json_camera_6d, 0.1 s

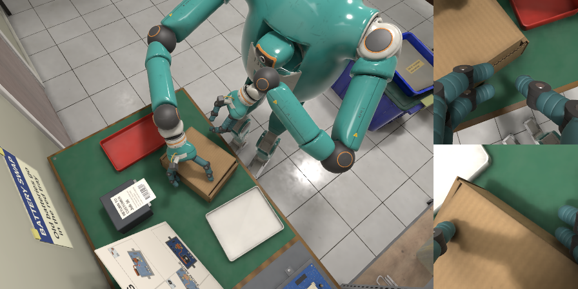R -77 111 880, 26 79 55, -96 13 26, 100, tips 0 -59 146, 12 58 147, -12 57 146. L -8 -71 899, -61 44 65, -23 -89 38, 20, tips 0 18 145, 12 -19 147, -12 -18 147. Base. Camera 911, 6 -43 -90
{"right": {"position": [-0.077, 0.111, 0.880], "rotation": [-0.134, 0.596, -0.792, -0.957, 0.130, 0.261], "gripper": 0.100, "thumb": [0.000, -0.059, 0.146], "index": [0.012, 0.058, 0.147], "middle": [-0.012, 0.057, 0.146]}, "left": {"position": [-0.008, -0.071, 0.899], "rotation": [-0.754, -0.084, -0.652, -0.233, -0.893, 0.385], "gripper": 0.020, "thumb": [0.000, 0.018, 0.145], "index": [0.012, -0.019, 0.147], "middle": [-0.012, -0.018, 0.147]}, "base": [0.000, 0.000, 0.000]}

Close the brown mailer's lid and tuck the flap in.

{"right": {"position": [-0.077, 0.113, 0.886], "rotation": [-0.139, 0.597, -0.790, -0.959, 0.118, 0.258], "gripper": 0.085, "thumb": [0.000, -0.054, 0.147], "index": [0.012, 0.060, 0.147], "middle": [-0.012, 0.057, 0.147]}, "left": {"position": [-0.014, -0.056, 0.882], "rotation": [-0.764, -0.150, -0.627, -0.164, -0.895, 0.414], "gripper": 0.012, "thumb": [0.000, 0.014, 0.145], "index": [0.012, -0.014, 0.146], "middle": [-0.012, -0.013, 0.147]}, "base": [0.000, 0.000, 0.000]}
